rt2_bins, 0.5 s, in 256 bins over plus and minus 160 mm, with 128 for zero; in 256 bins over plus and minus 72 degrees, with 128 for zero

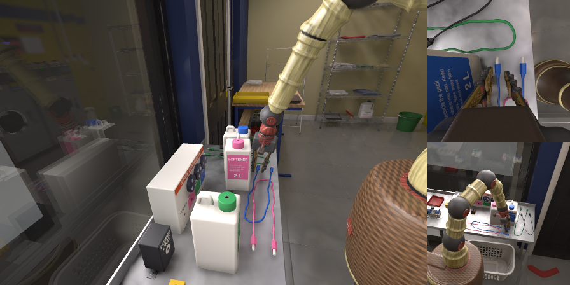R 536 -209 25, 16 -19 -97, -99 -8 -15, 28. Camera 383 574 539, 39 -81 -44, -91 -41 -5

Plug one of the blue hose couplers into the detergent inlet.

0 128 128 128 128 128 128 255
